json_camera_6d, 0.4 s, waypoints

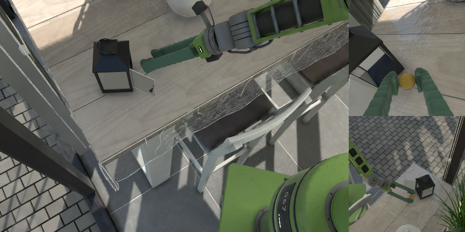R -63 -167 866, -71 8 70, 50 -64 59, 36. Camera 794, 4 -39 -92
{"arm": {"position": [-0.063, -0.167, 0.866], "rotation": [-0.491, -0.766, -0.414, 0.498, -0.637, 0.588], "gripper": 0.036}}

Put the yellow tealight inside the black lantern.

{"arm": {"position": [-0.083, -0.151, 0.859], "rotation": [-0.313, -0.902, -0.298, 0.612, -0.431, 0.663], "gripper": 0.034}}
